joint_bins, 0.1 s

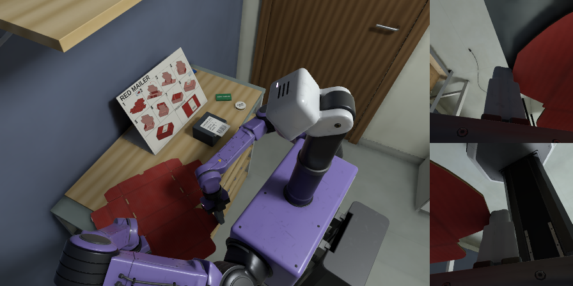R joints 62 31 87 116 56 95 75, 265 -12 881, -39 13 -91, -33 -94 1, 0. L joints 127 33 13 117 101 48 15, 377 288 880, -18 8 -98, -33 -94 -1, 0. Torso joints 824. Base. Camera 3 406 1927, 37 -52 -77, -80 -60 2

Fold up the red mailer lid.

131 134 125 131 131 129 116 0 129 126 128 136 125 123 146 0 128 128 128 128
